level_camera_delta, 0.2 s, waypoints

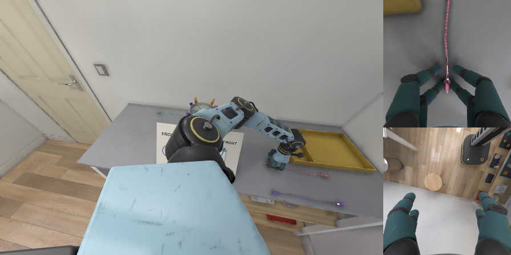R 310 158 -546, 0 100 0, -7 0 100, 112, tips 19 -66 131, 19 66 131, -19 66 131, -19 -66 131. L 450 653 344, 5 100 -1, -23 0 -97, 19, tips 19 18 131, 19 -18 131, -19 -12 133, -19 13 133. Base. Head 86 46. Camera 671, 0 72 69, 100 0 0

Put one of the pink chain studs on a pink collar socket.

R500500500500500500500 L500498499500500500500i500500500m500515493r500483493 B500500500 E499500
